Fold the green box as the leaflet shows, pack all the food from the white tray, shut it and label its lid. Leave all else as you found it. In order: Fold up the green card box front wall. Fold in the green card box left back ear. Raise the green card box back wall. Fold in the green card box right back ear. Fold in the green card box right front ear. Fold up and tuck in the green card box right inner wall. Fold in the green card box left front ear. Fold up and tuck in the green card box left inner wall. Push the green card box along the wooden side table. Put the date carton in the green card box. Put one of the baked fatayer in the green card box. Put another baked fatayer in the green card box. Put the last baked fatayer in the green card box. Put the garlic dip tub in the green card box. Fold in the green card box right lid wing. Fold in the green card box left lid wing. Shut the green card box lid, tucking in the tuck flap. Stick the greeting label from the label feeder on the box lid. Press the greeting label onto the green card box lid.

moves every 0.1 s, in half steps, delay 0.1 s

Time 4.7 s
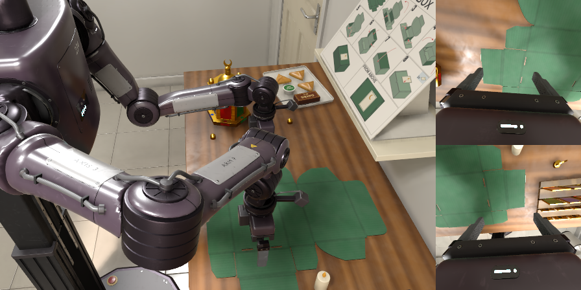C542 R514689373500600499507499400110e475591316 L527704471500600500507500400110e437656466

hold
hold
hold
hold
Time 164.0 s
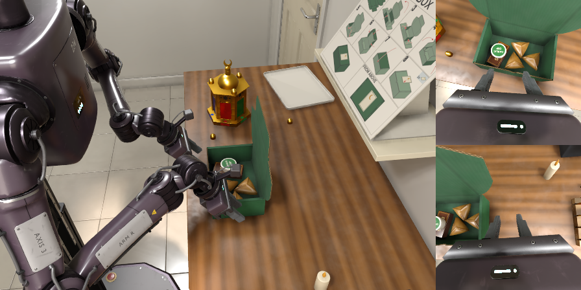C542 R505699402554584508513500401035e417659330 L478701457559580513521500402064e399649516

R531492489503488492500 L508500539495504504540
R535490487504486491500 L505502546494506505540
R534490488503486490500 L504502548494506505540
R537490488504484488500 L504504551494506505540
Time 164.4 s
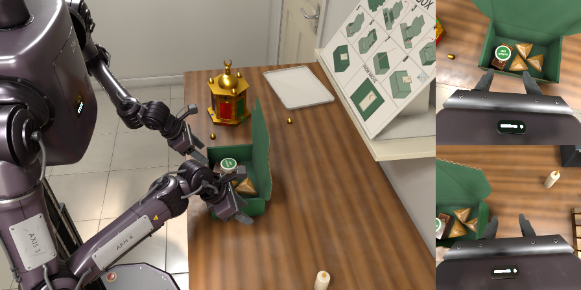C542 R511698401557581513521502402053e412660333 L480701464557582509519498402064e387644520

R539490485504484488500 L507506553494506508532
R541490486504484488500 L509508557494506508500
R549486495505480486500 L510510566494508508500
R554484501505478486500 L510514573491508508500
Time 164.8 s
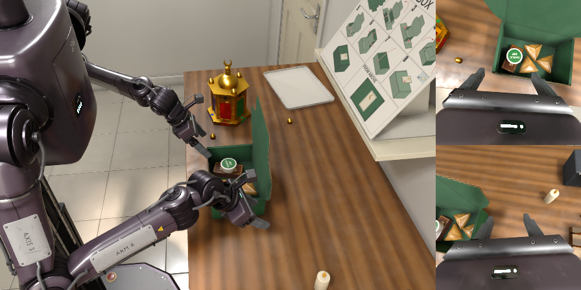C542 R520696398562575523533502405066e410661336 L482703476553585502515493401104e371645511

R565488514505478486500 L511518578490508510500e530524487
R570498523505480486500 L510520580492510511500e546512515
R559508528504486491500 L508522569493508510500
R539516525 L506522552492506507500
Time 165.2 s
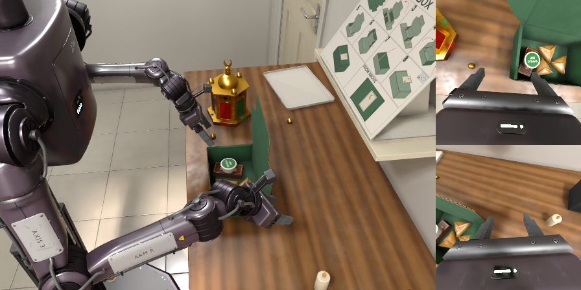C542 R534694401564567536548501412066e419662340 L485707493547588493509487401104e375650507

R515512514 L501514526
R500504503500500497500
R496498495 L495498496502500501500
R496498495
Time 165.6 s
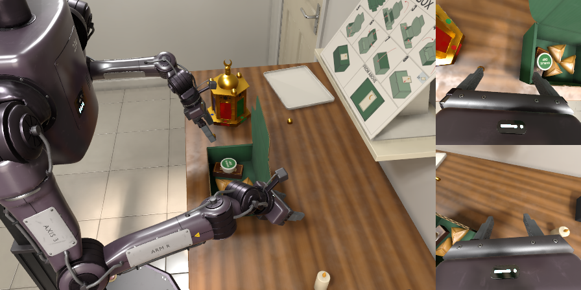C542 R540697405565566538550501414066e424662343 L486710501544589489507484402110e378650510

hold
hold
hold
hold
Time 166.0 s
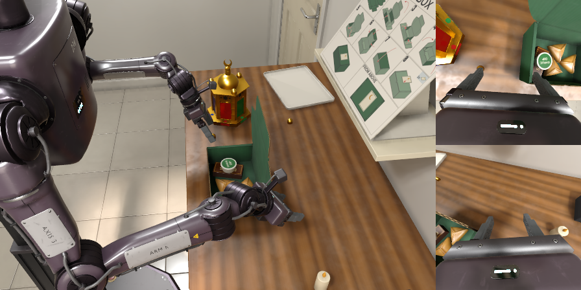C542 R540697404565566538550501414066e424661342 L486710500543590489507484402110e379650510

hold
L500512497
R496498499 L501528498500502500500
R481500506502498501500 L501532498
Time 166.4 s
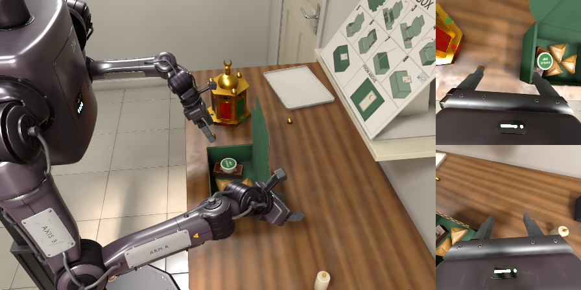C542 R540697404565566538550500414066e424661342 L486712500543590489507484401110e379650510

R464500511502496501500 L498528499
R451498515500490500500 L496516499
R445498526500484500500
R449500537500482500500
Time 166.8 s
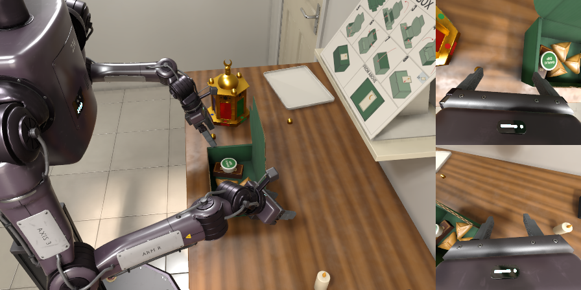C542 R533697406563566541553501415065e420662341 L486716500544589487507483402110e379650509

R456498545500480500500
R470496540503474500500
R484494531504470498500
R493494522504468498500
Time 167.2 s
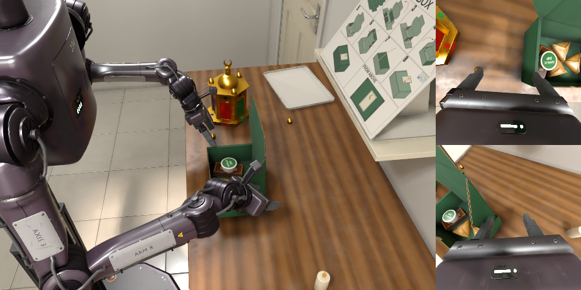C542 R524697414556565551566501425065e418662340 L486716500544589487507482402110e379651509

R494496521504466498500
R496496522504466498500
R496496525504466498500
R497498528506466499500 L495510496
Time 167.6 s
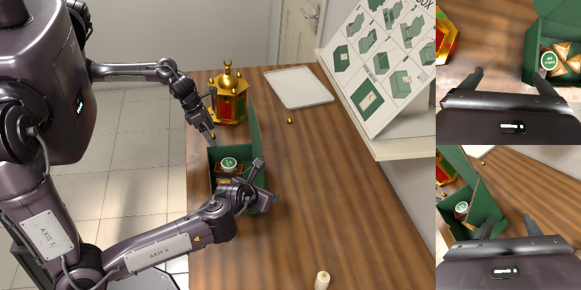C542 R523696419543563565583501444065e426660340 L486716501544589487507482402110e379651509

R498498529506466499500
R499498532506466499500
R499498534504470498500
R497498538503482500500
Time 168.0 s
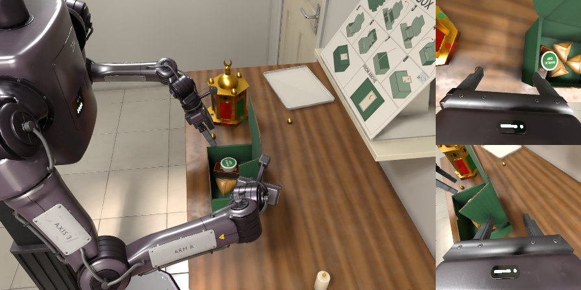C542 R523696426525560576595502467065e438657342 L486716501544589487506482402110e379651509

R495498539
R497498528
hold
hold
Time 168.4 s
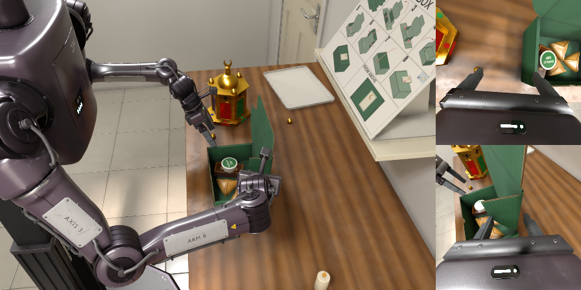C542 R523696433518559578597502476066e443655346 L486716500544589486506482402110e379651509

R501500498500500500497
hold
hold
hold
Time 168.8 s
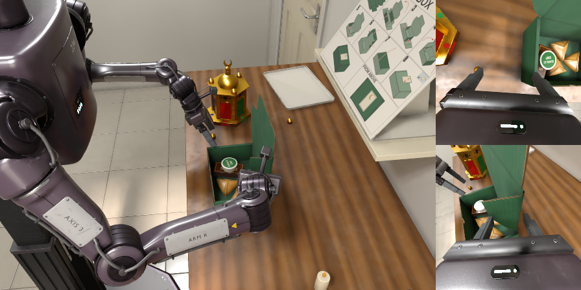C542 R523696433518559578597502476066e444655346 L486716500544589486507482402110e379651509

R498498499500502500497
hold
R498500499500500500497
R500500500
